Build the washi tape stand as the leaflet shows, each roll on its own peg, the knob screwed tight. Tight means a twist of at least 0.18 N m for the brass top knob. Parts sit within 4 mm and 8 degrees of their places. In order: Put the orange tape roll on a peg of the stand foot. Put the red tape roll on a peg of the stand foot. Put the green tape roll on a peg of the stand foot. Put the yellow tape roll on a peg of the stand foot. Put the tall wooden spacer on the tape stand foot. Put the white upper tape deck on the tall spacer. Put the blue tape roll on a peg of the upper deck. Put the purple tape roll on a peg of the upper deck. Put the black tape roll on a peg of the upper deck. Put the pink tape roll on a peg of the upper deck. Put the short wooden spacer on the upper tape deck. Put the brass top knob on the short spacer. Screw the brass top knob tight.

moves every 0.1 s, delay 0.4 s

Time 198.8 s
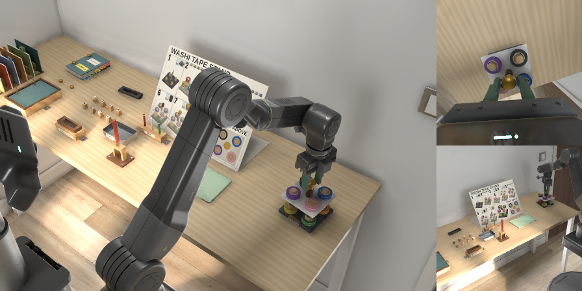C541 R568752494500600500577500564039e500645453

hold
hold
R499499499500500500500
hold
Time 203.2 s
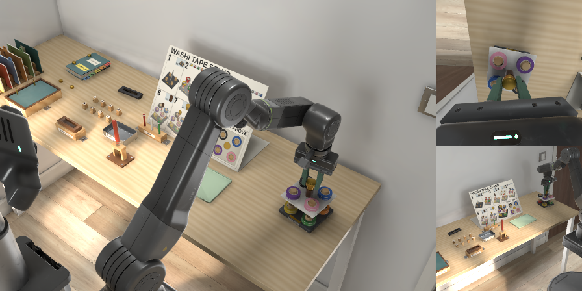C541 R568752494500600500414500551029e500645453

hold
hold
hold
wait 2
R500500500500496500500
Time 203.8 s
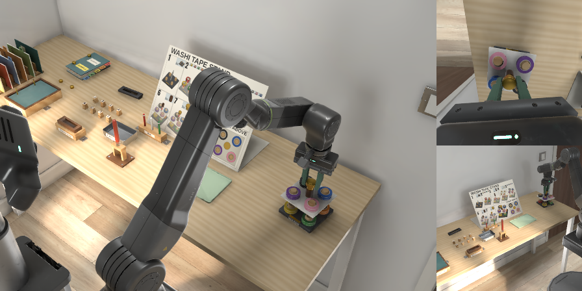C541 R568752494500600500414500552029e500645453

R500500500500476500500
R499499499500455500500
R499499499500445500500
R499499499500443500500
R499499500500443500500
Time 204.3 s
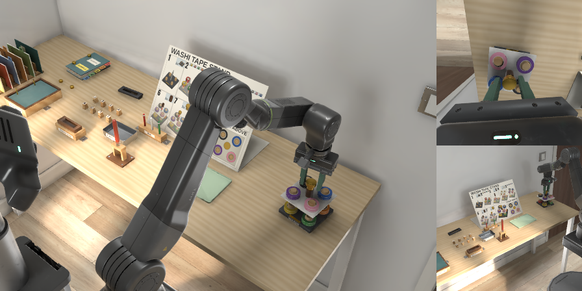C541 R568752494500600500413500550039e500645453

R499499500500443500500
R499499500500443500500
R499500499500443500500
R499500499500443500500
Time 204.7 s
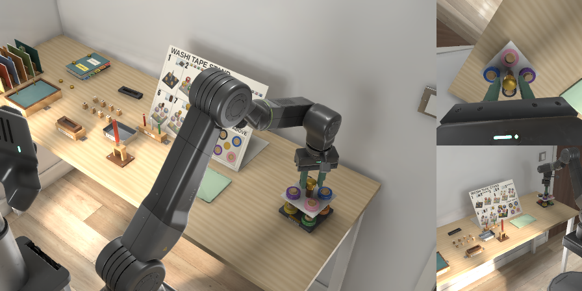C541 R568752494500600500403500478039e500645453

R499499499500443500500
R499499500500443500500
R499499500500443500500
R499499500500443500500
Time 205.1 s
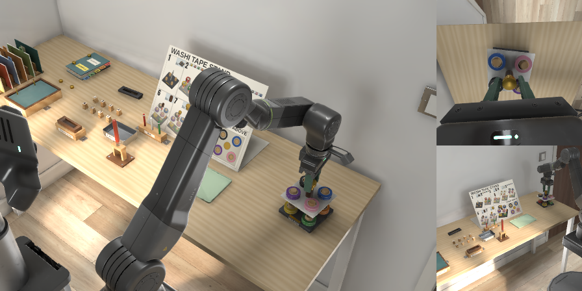C541 R568752494500600500452500412039e500645453

R499499499500443500500
R499499499500443500500
R499499499500443500500
R500499500500443500500
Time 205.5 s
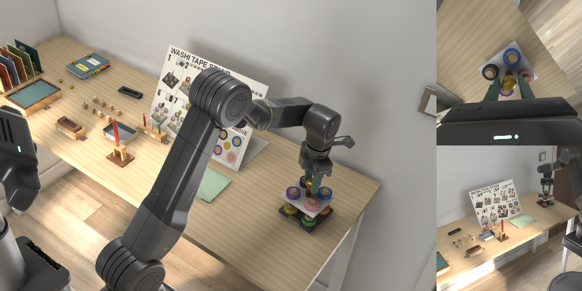C541 R568752494500600500535500406039e500645453

R500499500500443500500
R499500499500442500500
R499500499500442500500
R499499499500443500500
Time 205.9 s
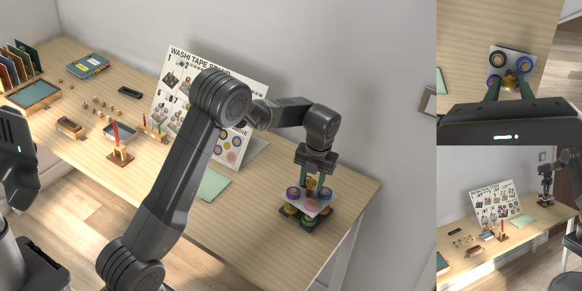C541 R568752494500600500593500464039e500645453

R499499500500443500500
R499499500500443500500
R499499500500447500483
R499499499501467500500
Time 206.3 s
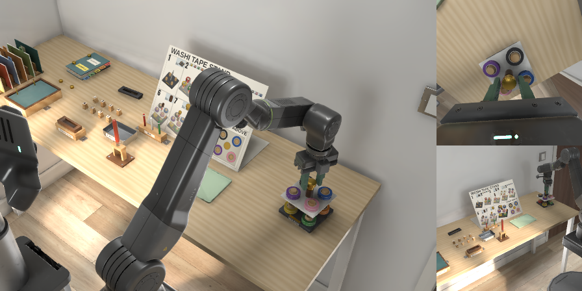C541 R568752494500600500588500547039e500645453

R499499499501488500500
hold
hold
hold
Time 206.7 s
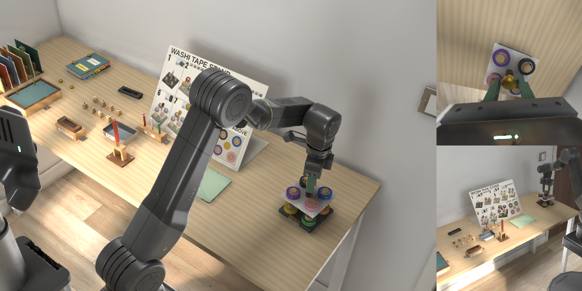C541 R568752494500600499525501597039e500645453

hold
hold
R499500499499522500504
R499500499499543500500
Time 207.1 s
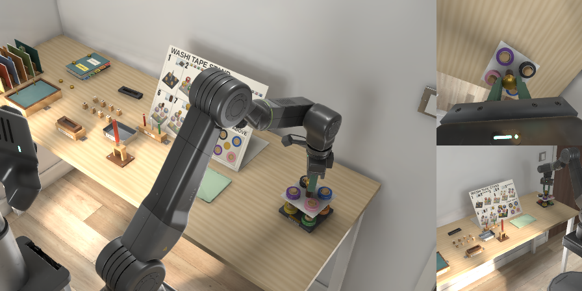C541 R568752494500600500515500599029e500645453

R499500499499552500500
R499500499499552500500
R499500500499553500500
R499500500500553500500
R499500500500553500500
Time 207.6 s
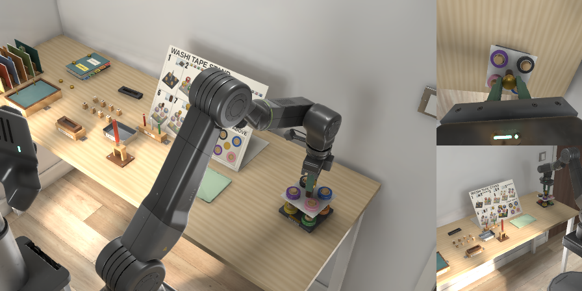C541 R568752494500600501553500585029e500645453

R499500500500553500500
R500500500500553500500
R500500500500552500500
R500500500500552500500
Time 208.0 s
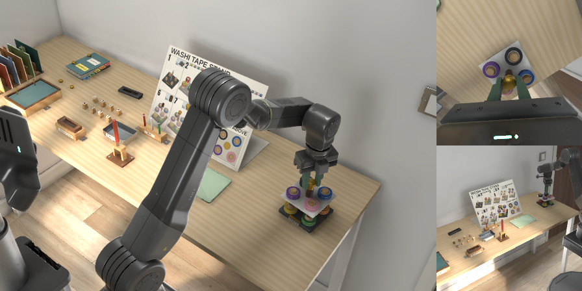C541 R568752494500600500597500523029e500645453

R500500500501553500500
R500500500501553499500
R500500500501553499500
R500500499500553500500
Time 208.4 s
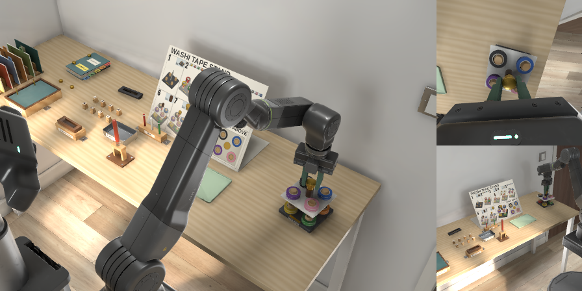C541 R568752494500600499585500448029e500645453

R500500499500553500500
R500500499500553500500
R500500499500553499500
R500500499500553499500
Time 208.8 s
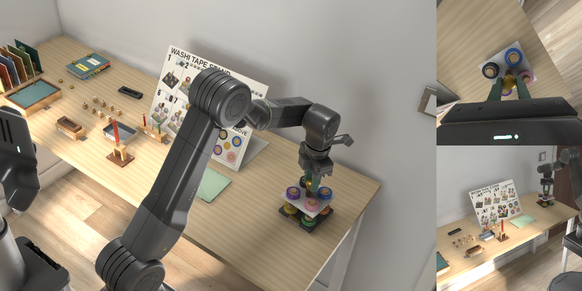C541 R568752494500600500523500403029e500645453

R500500499500553499500
R500500499500552500500
R500500499500552500500
R500500499500553499500
